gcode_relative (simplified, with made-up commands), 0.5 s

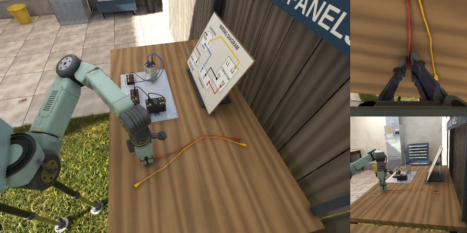R 560 -49 876, 0 0 -100, -10 -100 0, 9. Base. Camera 541 -372 1522, 25 57 -79, 91 -41 -1

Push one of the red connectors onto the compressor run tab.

G91 G1 X15.8 Y71.1 Z71.9 A4.7 B-5.7 C-1.7 S0.0
